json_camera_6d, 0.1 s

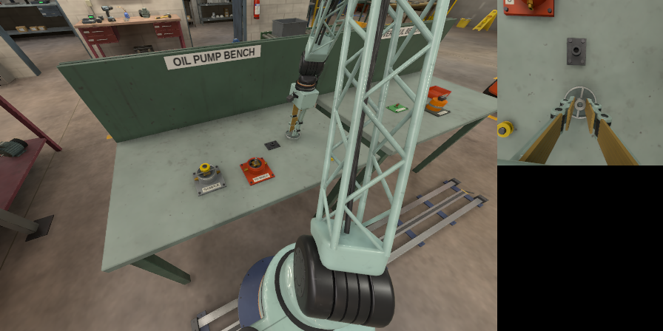R 257 -203 941, 0 65 76, -30 -73 62, 28. Base. Camera 636, 0 -66 -76
{"arm": {"position": [0.257, -0.203, 0.941], "rotation": [-0.955, 0.223, -0.195, -0.296, -0.726, 0.621], "gripper": 0.028}, "base": [0.000, 0.000, 0.000]}

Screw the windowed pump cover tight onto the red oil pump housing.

{"arm": {"position": [0.249, -0.226, 0.901], "rotation": [-0.941, 0.253, -0.224, -0.338, -0.710, 0.618], "gripper": 0.018}, "base": [0.000, 0.000, 0.000]}
